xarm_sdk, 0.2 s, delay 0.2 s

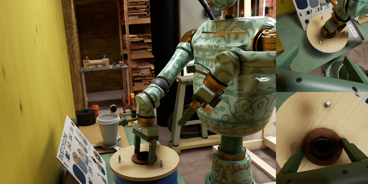R 480 53 967, 14 2 -99, 9 -100 -1, 92. L 391 213 1153, 38 -47 -80, -78 -62 -1, 110. Base. Camera 849 877 1436, -39 -89 -24, -91 41 -6
right.set_servo_cartesian([480.0, 52.6, 967.3, -179.5, -8.2, 4.8])
right.set_gripper_position(711)
left.set_servo_cartesian([390.7, 213.4, 1152.9, -179.2, -37.1, -51.8])
left.set_gripper_position(850)
base.move(0.0, 0.0, 0.0)

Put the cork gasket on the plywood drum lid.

right.set_servo_cartesian([479.4, 52.2, 966.9, -179.4, -8.3, 4.8])
right.set_gripper_position(850)
left.set_servo_cartesian([390.7, 213.3, 1152.9, -179.2, -37.1, -51.8])
base.move(-0.1, 0.1, 0.0)
